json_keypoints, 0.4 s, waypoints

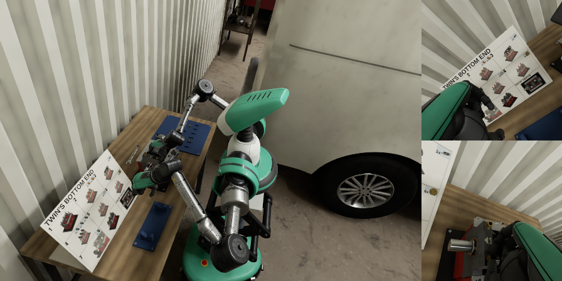R 448 44 176, 0 -1 -100, 89 -45 1, 1, tips 15 35 106, 19 58 108, 7 45 63, -10 42 57, -22 42 51. L 381 340 281, 0 1 -100, -100 1 0, 22, tips 15 -21 124, 15 -72 125, 6 -43 74, -10 -40 66, -21 -39 60. Base. Camera 96 935 1112, 9 -77 -63, -96 -23 14
{"right": {"points": [447.4, 44.6, 295.9, 438.3, 48.8, 175.8, 457.4, 39.1, 176.0], "thumb": [14.9, 34.6, 106.5], "index": [19.1, 57.6, 108.5], "middle": [6.6, 44.6, 62.6], "ring": [-10.3, 41.5, 56.5], "little": [-21.8, 41.7, 51.4]}, "left": {"points": [381.1, 339.5, 401.5, 359.4, 340.5, 281.6, 401.6, 340.0, 281.4], "thumb": [15.4, -20.7, 123.8], "index": [15.3, -72.5, 125.2], "middle": [6.2, -43.4, 74.1], "ring": [-10.0, -39.8, 66.0], "little": [-21.3, -38.8, 59.8]}, "base": [0.0, 0.0, 0.000]}

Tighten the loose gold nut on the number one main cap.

{"right": {"points": [448.3, 44.4, 295.6, 440.0, 50.3, 175.6, 455.4, 37.5, 175.6], "thumb": [21.2, 57.9, 90.5], "index": [23.4, 35.4, 91.0], "middle": [6.6, 44.2, 62.8], "ring": [-10.4, 42.6, 56.0], "little": [-21.2, 41.0, 51.5]}, "left": {"points": [381.1, 338.9, 401.6, 359.4, 340.1, 281.7, 401.7, 339.5, 281.5], "thumb": [15.5, -20.7, 123.8], "index": [15.2, -72.9, 125.1], "middle": [6.0, -43.6, 73.4], "ring": [-10.0, -39.7, 66.0], "little": [-21.0, -38.8, 59.9]}, "base": [-0.1, -0.1, 0.000]}
